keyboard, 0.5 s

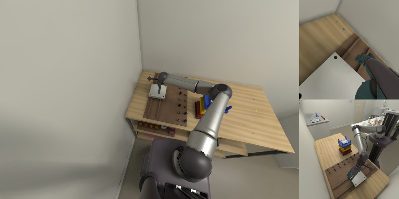R 89 723 605, 0 99 -13, 8 13 99, 96, tips 15 -37 106, 21 130 107, 4 131 108, -12 130 104, -31 125 83. Base. Camera 800, 0 84 55, 100 0 0

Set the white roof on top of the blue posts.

> r1 w1
